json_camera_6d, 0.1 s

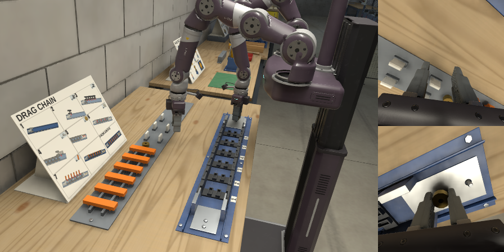R 233 -45 1548, -8 90 44, 46 -36 81, 27. L -52 0 1304, -7 90 44, 14 44 -89, 42. Base. Camera 656, 7 -90 -44
{"right": {"position": [0.233, -0.045, 1.548], "rotation": [-0.882, -0.264, 0.390, 0.465, -0.356, 0.811], "gripper": 0.027}, "left": {"position": [-0.052, 0.000, 1.304], "rotation": [0.988, 0.004, 0.155, 0.138, 0.443, -0.886], "gripper": 0.042}, "base": [0.000, 0.000, 0.000]}

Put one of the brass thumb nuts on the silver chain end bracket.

{"right": {"position": [0.232, -0.040, 1.551], "rotation": [-0.819, -0.306, 0.486, 0.569, -0.322, 0.757], "gripper": 0.017}, "left": {"position": [-0.052, 0.000, 1.304], "rotation": [0.988, 0.004, 0.155, 0.138, 0.443, -0.886], "gripper": 0.042}, "base": [0.000, 0.000, 0.000]}
